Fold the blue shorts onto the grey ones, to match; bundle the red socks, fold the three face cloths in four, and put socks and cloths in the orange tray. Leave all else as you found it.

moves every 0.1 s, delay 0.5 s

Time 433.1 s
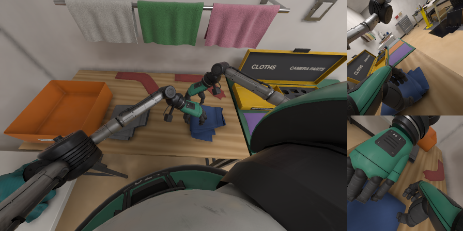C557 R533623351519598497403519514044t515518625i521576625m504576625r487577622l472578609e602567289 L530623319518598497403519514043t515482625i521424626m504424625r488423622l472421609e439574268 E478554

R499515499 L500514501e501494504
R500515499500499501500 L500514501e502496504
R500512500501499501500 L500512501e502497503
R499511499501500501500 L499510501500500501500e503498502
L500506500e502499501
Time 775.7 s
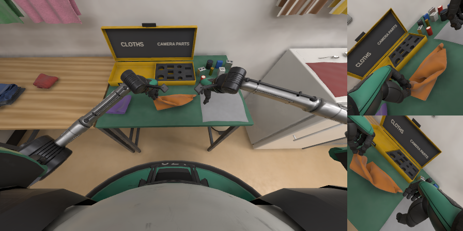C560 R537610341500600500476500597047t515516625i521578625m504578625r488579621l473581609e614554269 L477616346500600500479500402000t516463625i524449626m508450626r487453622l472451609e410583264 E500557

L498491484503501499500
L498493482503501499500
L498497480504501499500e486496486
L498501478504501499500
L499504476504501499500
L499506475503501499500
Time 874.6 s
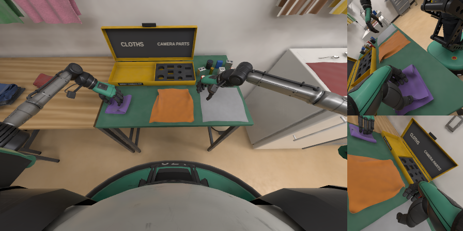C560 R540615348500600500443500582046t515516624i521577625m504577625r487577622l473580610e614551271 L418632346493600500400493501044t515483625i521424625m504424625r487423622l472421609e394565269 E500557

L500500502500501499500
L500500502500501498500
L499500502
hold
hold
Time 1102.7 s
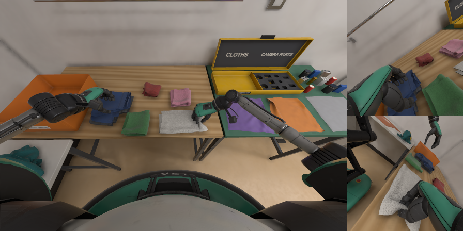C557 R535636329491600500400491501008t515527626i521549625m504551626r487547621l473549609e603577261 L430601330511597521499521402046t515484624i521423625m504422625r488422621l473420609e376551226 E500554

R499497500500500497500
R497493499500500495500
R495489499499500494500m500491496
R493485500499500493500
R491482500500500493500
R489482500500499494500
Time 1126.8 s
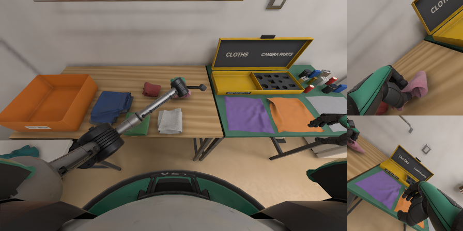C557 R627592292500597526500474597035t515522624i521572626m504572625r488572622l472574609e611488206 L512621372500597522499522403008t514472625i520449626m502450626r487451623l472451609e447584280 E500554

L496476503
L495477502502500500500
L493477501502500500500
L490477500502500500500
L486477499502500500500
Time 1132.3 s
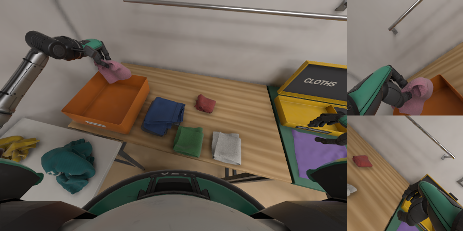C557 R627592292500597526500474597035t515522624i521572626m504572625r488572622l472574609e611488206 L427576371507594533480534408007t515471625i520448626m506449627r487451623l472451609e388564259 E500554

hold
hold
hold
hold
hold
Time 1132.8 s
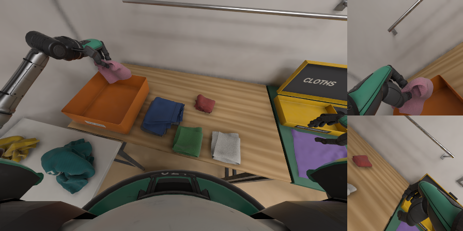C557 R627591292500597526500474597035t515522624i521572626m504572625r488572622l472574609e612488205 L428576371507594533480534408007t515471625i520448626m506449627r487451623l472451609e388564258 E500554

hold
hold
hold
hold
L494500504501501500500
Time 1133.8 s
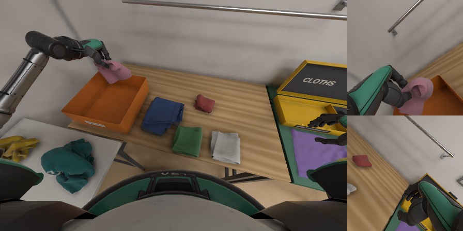C557 R627592292500597526500474597035t515522624i521572626m504572625r488572622l472574609e611488206 L427576372507594534480534408007t515471625i520448626m506449627r487451623l472451609e387564259 E500554

L480507513504504499500
L480509513504504499500
L480511513504504499500
L481512513504504499500
L483513513504504499500
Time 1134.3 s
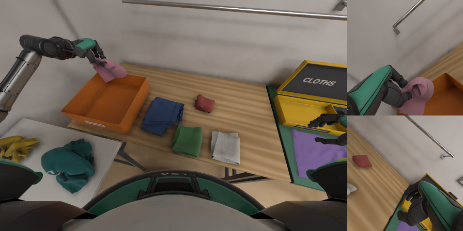C557 R627592292500597526500474597035t515522624i521572626m504572625r488572622l472574609e611488206 L417578378511592537475539411007t515471625i520448626m506449627r487451623l472451609e387564260 E500554

L485514512504504498500
L485516512504505498500
L486518511505505499500
L489522510505504499500
L490523509504504498500
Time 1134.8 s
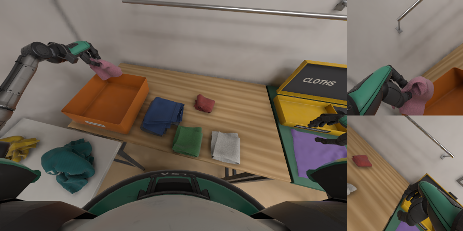C557 R627592292500597526500474597035t515522624i521572626m504572625r488572622l472574609e611488206 L407584386516589542469545416007t515471625i520448626m506449627r487451623l472451609e390565263 E500554

L494523508504504498500
L497521507504503499500
L499521506503501499500
L499519506502501499500
L501518506502501500500
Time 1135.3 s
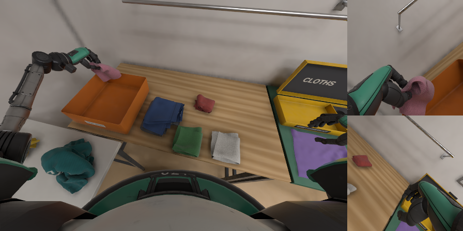C557 R627592292500597526500474597035t515522624i521572626m504572625r488572622l472574609e611488206 L401594392523585547464552423007t516470625i520448626m506449627r487451623l472451609e398569271 E500554

L501515505502500500500
L500509503
hold
hold
hold
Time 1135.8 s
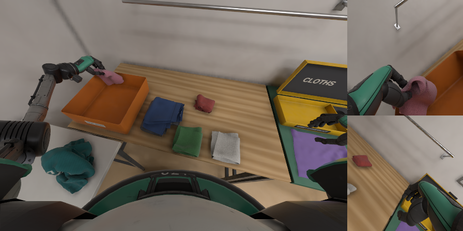C557 R627592292500597526500474597035t515522624i521572626m504572625r488572622l472574609e611488206 L401605395527582550462557427007t516470625i520448626m506449627r487451623l472451609e405569278 E500554

hold
hold
hold
hold
hold
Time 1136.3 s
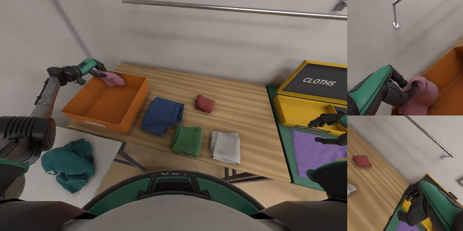C557 R627592292500597526500474597035t515522624i521572626m504572625r488572622l472574609e611488206 L401607396527582551462557427007t516470625i520448626m506449627r487451623l472451609e406568279 E500554

hold
hold
hold
hold
L500504499500501500500
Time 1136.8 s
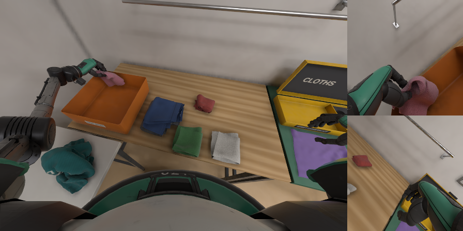C557 R627592292500597526500474597035t515522624i521572626m504572625r488572622l472574609e611488206 L401607396526582551462557427007t516470625i520448626m506449627r487451623l472451609e406568279 E500554

L500508498
L500509497
L500509496
L499508495
L499506493499499501500
L498505491498498501500
L498505489498498501500
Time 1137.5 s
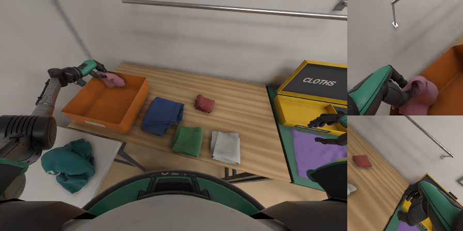C557 R627592292500597526500474597035t515522624i521572626m504572625r488572622l472574609e611488206 L401609396527582550462557427007t516470625i520448626m506449627r487451623l472451609e407568280 E500554

L497506489498498501500
L498507490497498501500
L498507490497498501500
L498508490497498502500
L498509490497497502500
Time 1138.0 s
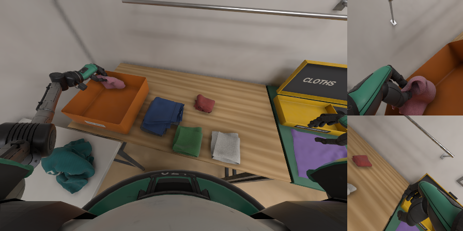C557 R627592292500597526500474597035t515522624i521572626m504572625r488572622l472574609e611488206 L400613392525584549463555425007t516470625i520448626m506449627r487451623l472451609e405572275 E500554

L498509491497497501500
L498509491497497501500
L499509491497497501500e493501489
L499509491497497501500
L498509491497497501500
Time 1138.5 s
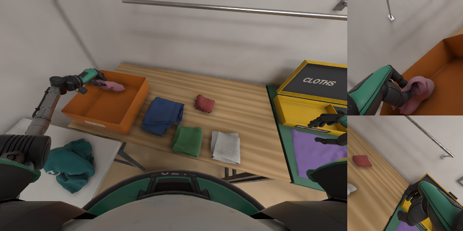C557 R627592292500597526500474597035t515522624i521572626m504572625r488572622l472574609e611488206 L398618386520587545464549420007t516470625i520448626m506449627r487451623l472451609e402576268 E500554

L498510491496497502500
L498510492496496502500
L499510492496496501500
L499509493496497501500
L499508493496497501500
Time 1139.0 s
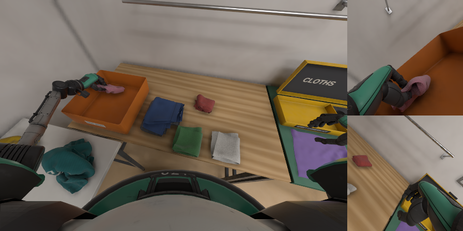C557 R627592292500597526500474597035t515522624i521572626m504572625r488572622l472574609e611488206 L397623381516590541468543416007t516470625i520448626m506449627r487451623l472451609e399577262 E500554

L499508494497497501500
L499507495497498501500
L499506496497498501500
L499506497497498501500
L499506497498498501500
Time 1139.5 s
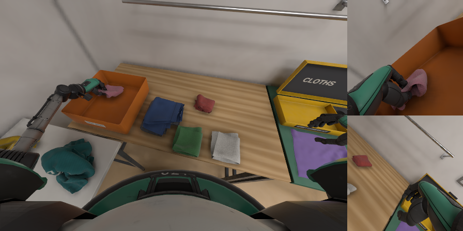C557 R627592292500597526500474597035t515522624i521572626m504572625r488572622l472574609e611488206 L396628377511593535472536411007t515471625i520449626m506449627r487451623l472451609e397577259 E500554

hold
L500501499499500500500
hold
hold
L499500499499499500500i499517493m499510495
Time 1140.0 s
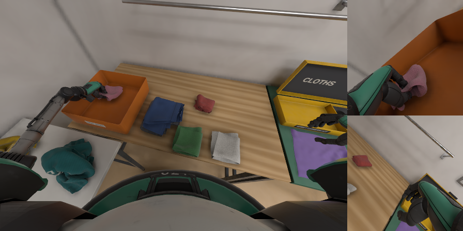C557 R627592292500597526500474597035t515522624i521572626m504572625r488572622l472574609e611488206 L396632375508595530475532408006t515471625i520449626m506450627r487451623l472451609e396576258 E500554

L499500498498499501500t502480494i500507497m498502498r500494500l498493501
L499500497497499501500t500500499i501487501m498489499r499483501l496481502
L500500498497499500500t499513500i500476501m499475501r499475500l500471500
L500500498497499500500t500516500i500474499m500472500r500476499l502476499
L500500498497499501500t500517499i499478497m501480498r502485499l503485498
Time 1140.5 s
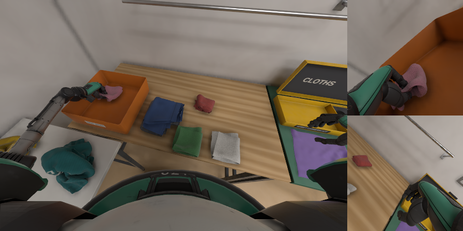C557 R627592292500597526500474597035t515522624i521572626m504572625r488572622l472574609e611488206 L396632374508595529476530408006t515471625i521449626m506450627r487451622l472451609e396576258 E500554

L499499498497499501500t500507500i499491499m500492498r502492499l501493499
L499499497497499501500t500501500m500499499
L499499497497500501500
L500500497497500500500
L499499497498499500500i500501500
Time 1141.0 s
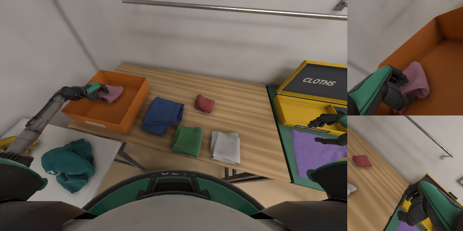C557 R627592292500597526500474597035t515522624i521572626m504572625r488572622l472574609e611488206 L395632373506597524477525406048t515485625i521423626m504422626r487424622l472421610e395575258 E500554

L499499497498499501500
L499499497497500501500
L499499497497500500500
L499500497498500500500
L500500497498500501500
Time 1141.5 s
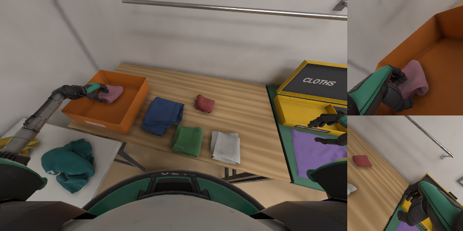C557 R627592292500597526500474597035t515522624i521572626m504572625r488572622l472574609e611488206 L395632371505598519478520405050t515486625i521420626m504420625r488420622l472418609e393574257 E500554

L500500497498499501500
L499499498498499500500
L499497498498499500500
L500494498
L500493498499499500500
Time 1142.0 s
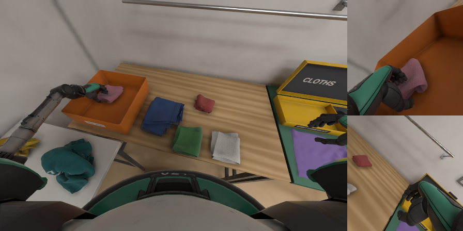C557 R627592292500597526500474597035t515522624i521572626m504572625r488572622l472574609e611488206 L394632369503599515478516404050t515486625i521421626m504420625r488420622l472418609e393573257 E500554

L499491499499499500500
L500489500
L501488500500499500500
L501488499
L501487500
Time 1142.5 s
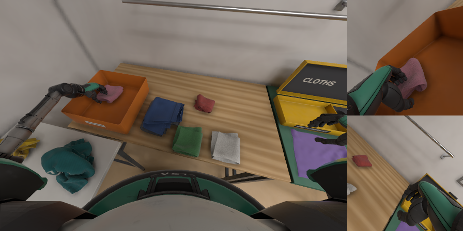C557 R627592292500597526500474597035t515522624i521572626m504572625r488572622l472574609e611488206 L394630368503599512480513403050t515486625i521421626m504420625r488420622l472418609e391572257 E500554

L501485500
L502483500501499500500
L501483499
L501484499
L501489500
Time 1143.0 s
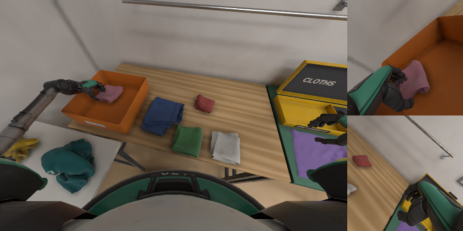C557 R627592292500597526500474597035t515522624i521572626m504572625r488572622l472574609e611488206 L394624368502599512481512403050t515486625i521421626m504420625r488420622l472418609e389570256 E500554

hold
hold
L500500500501500500500
hold
hold
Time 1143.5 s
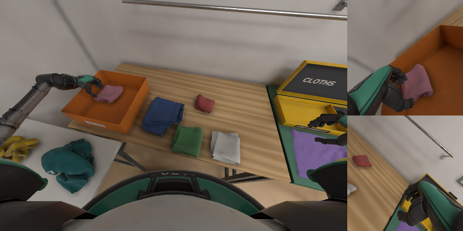C557 R627592292500597526500474597035t515522624i521572626m504572625r488572622l472574609e611488206 L395616368502599513482513403050t515486625i521421626m504420625r488420622l472418609e387567255 E500554

L504487497e494492497
L508475495500500499500
L513468492501500499500
L517470489
L522475486501501500500
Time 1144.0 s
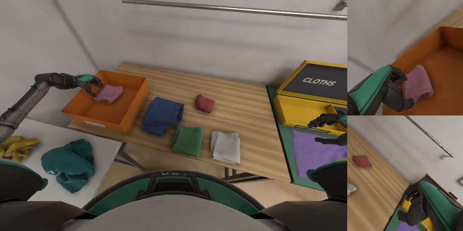C557 R627592292500597526500474597035t515522624i521572626m504572625r488572622l472574609e611488206 L395616368502599514482514403050t515486625i521421626m504420625r488420622l472418609e387567254 E500554

L527484483501501499500
L532489480
L535491477500501499500
L537493475
L537495474500501500500
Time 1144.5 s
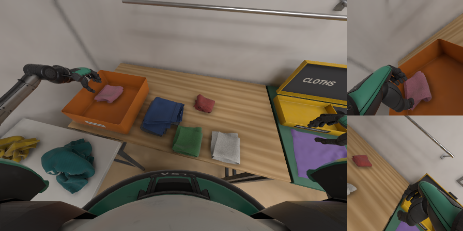C557 R627592292500597526500474597035t515522624i521572626m504572625r488572622l472574609e611488206 L402602363503599515482516403050t515486625i521421626m504420625r488420622l472418609e382561249 E500554

L535497476
L530499479500501500500
L518500488
hold
hold
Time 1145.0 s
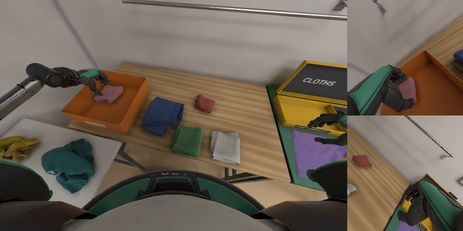C557 R627592292500597526500474597035t515522624i521572626m504572625r488572622l472574609e611488206 L421598351503599517481517403050t515486625i521421626m504420625r488420622l472418609e378557242 E500554

hold
hold
L509499494
L518500489500501500500
L524501485
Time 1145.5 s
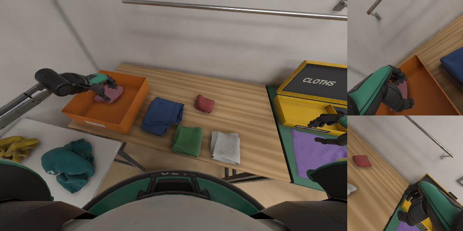C557 R627592292500597526500474597035t515522624i521572626m504572625r488572622l472574609e611488206 L429597345503598517480517404050t515486625i521421626m504420625r488420622l472418609e378557240 E500554

L527501484
L529501482500501500500
L531502481
L534503479
L536503478499501500500
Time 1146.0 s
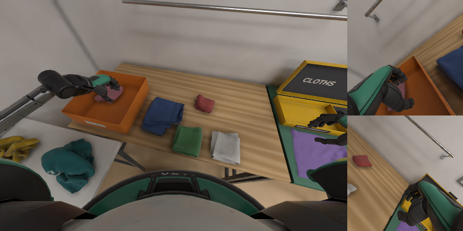C557 R627592292500597526500474597035t515522624i521572626m504572625r488572622l472574609e611488206 L435598341504598517480517404050t515486625i521421626m504420625r488420622l472418609e379559240 E500554

L537504477
L539505477500502500500
L540505476
L541505476
L542506476
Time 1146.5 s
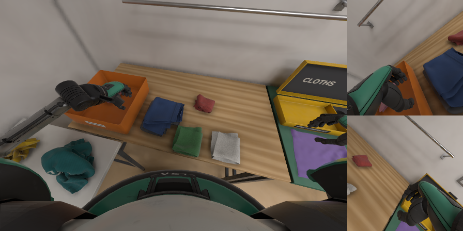C557 R627592292500597526500474597035t515522624i521572626m504572625r488572622l472574609e611488206 L452599331504598517479517404050t515486625i521421626m504420625r488420622l472418609e384567240 E500554

L542507476499501500500
L542508475500502500500
L542509475e529522503
L541511475
L540512476499501500500
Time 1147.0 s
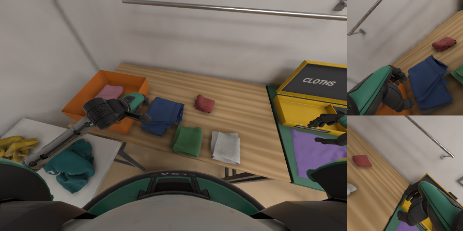C557 R627592292500597526500474597035t515522624i521572626m504572625r488572622l472574609e611488206 L473601318504598517477517404050t515486625i521421626m504420625r488420622l472418609e395582242 E500554

L538513478
L535514479500501500500
L531515480
L527516482
L523519484
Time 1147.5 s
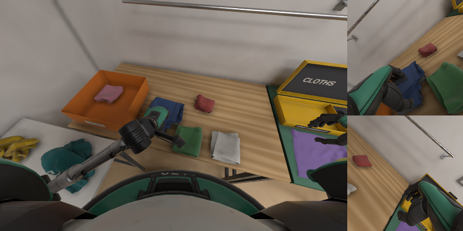C557 R627592292500597526500474597035t515522624i521572626m504572625r488572622l472574609e611488206 L495606305504598517476517405050t515486625i521421626m504420625r488420622l472418609e412593243 E500554

L519521486e509503495
L515521488
L512519490
L507512494
L503505497
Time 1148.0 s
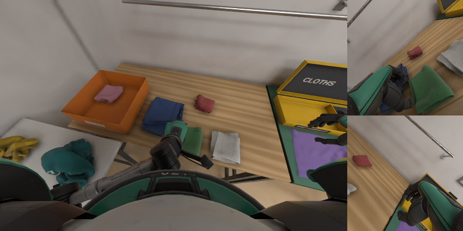C557 R627592292500597526500474597035t515522624i521572626m504572625r488572622l472574609e611488206 L511615295504599517475517405050t515486625i521421626m504420625r488420622l472418609e424599239 E500554

hold
hold
Lt500497500i500502500m500503500r500502500l500502500
L499502500t500494500i500503500m500502500l500503500
L499504500t500498500i500502500m500502500l500501500
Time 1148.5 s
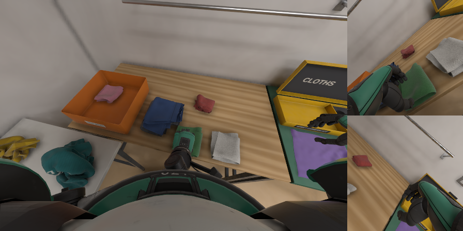C557 R627592292500597526500474597035t515522624i521572626m504572625r488572622l472574609e611488206 L516623291504598517475517405050t515486625i521421626m504420625r488420622l472418609e427600237 E500554

L499505500l500501500
L500506500501501499500
L500506499
L499506499
L499505499
L500505499
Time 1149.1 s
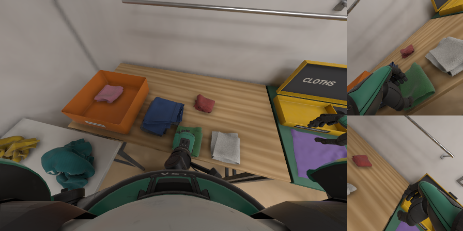C557 R627592292500597526500474597035t515522624i521572626m504572625r488572622l472574609e611488206 L516624291504599517475517405045t515483625i521423626m504423625r488422622l472420609e426600237 E500554

L500505499
L500506500
L500506500501500500500
L500506499
L500506499
